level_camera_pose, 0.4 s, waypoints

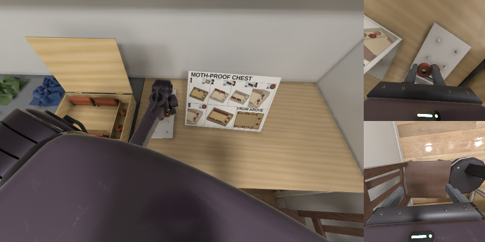R 529 657 -367, 0 100 0, -100 0 4, 110. L -79 695 429, 1 100 0, -93 0 -38, 37. Base. Head 27 61. Camera 1569, 0 87 49, 100 0 0
R632664158500600500400500504110 L480674357501600500407500462037 B500500500 E500500

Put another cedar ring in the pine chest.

L462661353501600500432500427000
